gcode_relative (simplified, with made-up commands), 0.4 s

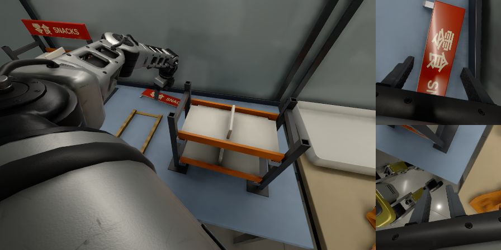R 367 -120 290, -11 27 -96, 90 -38 -21, 28. L 459 615 44, -10 32 -94, 95 31 0, 84. Base. Head 45 49. Camera 95 55 533, 46 46 -75, 71 -71 0

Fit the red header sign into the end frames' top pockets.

T1 G91 G1 X46.5 Y84.8 Z18.6 A10.5 B1.9 C-4.7 S36.1
T2 G91 G1 X-3.2 Y8.2 Z-23.2 A0.1 B-0.2 C0.0 S84.2
